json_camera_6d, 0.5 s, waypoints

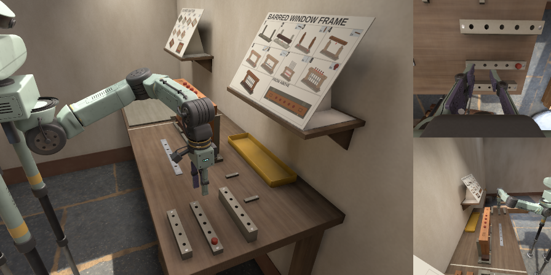R -14 149 768, 4 88 48, 39 43 -82, 32. Base. Camera 622, 0 -88 -48
{"arm": {"position": [-0.014, 0.149, 0.768], "rotation": [0.922, -0.216, 0.321, 0.385, 0.431, -0.816], "gripper": 0.032}, "base": [0.000, 0.000, 0.000]}

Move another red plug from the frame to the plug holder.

{"arm": {"position": [-0.065, -0.011, 0.876], "rotation": [0.920, -0.247, 0.305, 0.387, 0.434, -0.814], "gripper": 0.032}, "base": [0.000, 0.000, 0.000]}
